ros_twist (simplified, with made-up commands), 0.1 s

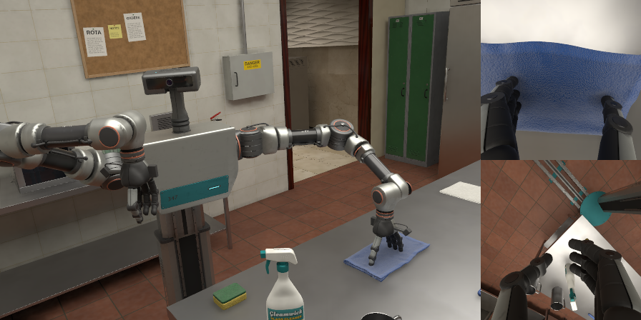R 408 -249 401, 0 0 -100, -82 57 0, 27, tips 0 -23 145, 23 21 146, 0 22 147, -23 21 146. L 463 577 22, 0 1 -100, 18 -98 -1, 126, tips 0 76 145, 23 -74 146, 0 -74 147, -23 -74 147. Base. Camera 1391 -426 821, -86 42 -30, 46 89 -8

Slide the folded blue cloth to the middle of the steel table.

right_twist: {linear: {x: 0.000, y: 0.000, z: 0.000}, angular: {x: 0.00, y: 0.00, z: 0.00}}
right_gripper: {position: 0.027}
right_thumb: {thumb_x: 0.000, thumb_y: 0.000, thumb_z: 0.000}
right_index: {index_x: 0.000, index_y: 0.000, index_z: 0.000}
right_middle: {middle_x: 0.000, middle_y: 0.000, middle_z: 0.000}
right_ring: {ring_x: 0.000, ring_y: 0.000, ring_z: 0.000}
left_twist: {linear: {x: -0.041, y: 0.157, z: 0.001}, angular: {x: 0.00, y: 0.00, z: 0.00}}
left_gripper: {position: 0.126}
left_thumb: {thumb_x: 0.000, thumb_y: 0.000, thumb_z: 0.000}
left_index: {index_x: 0.000, index_y: 0.000, index_z: 0.000}
left_middle: {middle_x: 0.000, middle_y: 0.000, middle_z: 0.000}
left_ring: {ring_x: 0.000, ring_y: 0.000, ring_z: 0.000}
cmd_vel: {linear: {x: 0.000, y: 0.000}, angular: {z: 0.00}}
